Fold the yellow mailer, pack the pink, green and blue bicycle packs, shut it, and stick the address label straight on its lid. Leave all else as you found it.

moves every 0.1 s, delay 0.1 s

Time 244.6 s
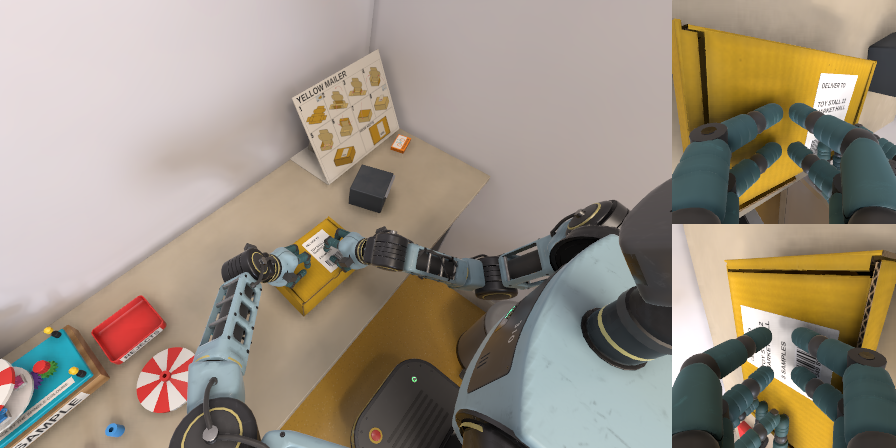C553 R504679363452574548553568448015t519483631i519514631m481514630r481483631e598672341 L480680352537579550547438563004t519511631i519491630m481490631r481511631e469612253

R508503493i500512503 Lm500492502
R502494497i500513503m500513503 Lm500492502
R497486499m500513503 Li500482505
R489483504i500511502m500512502 Lm500492503
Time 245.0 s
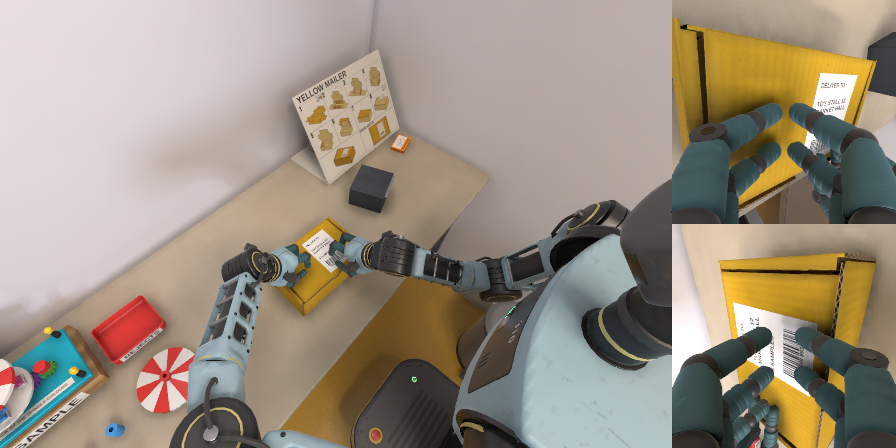C553 R506678360452574547553567448020t519483631i519519632m481519632r481483631e600673340 L480680352537579550547438563004t519511631i519491630m481490631r481511631e469612254

R479486512i500502500m500503500
R468492521i500494498m500494499 Li500481506
R461495526i500492498m500491498e467486507 Lm500492503
R463497526i500493498e470486506
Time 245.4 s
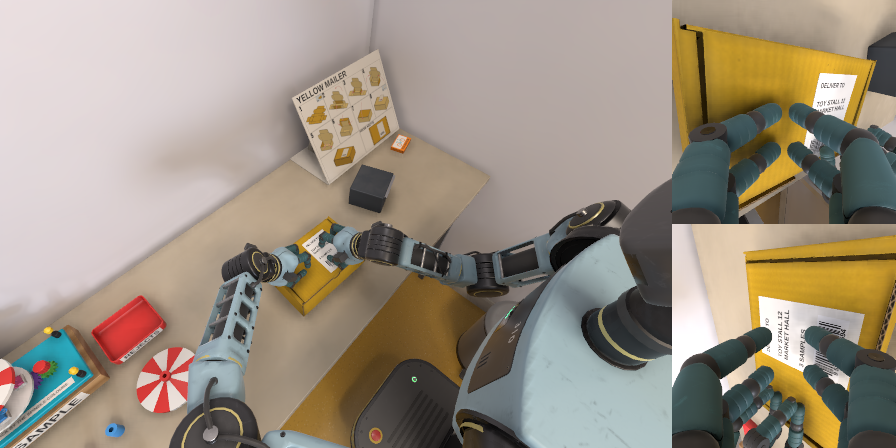C553 R498674365453575547553567448023t519483631i519522632m481523632r481483631e592670342 L480680352537579550548438563005t519511631i519491631m481490631r481511631e469612253

R469499522m500495499 Li500481505m500492503
R477505517 Li500480505
R485512513
R492517508i500499500
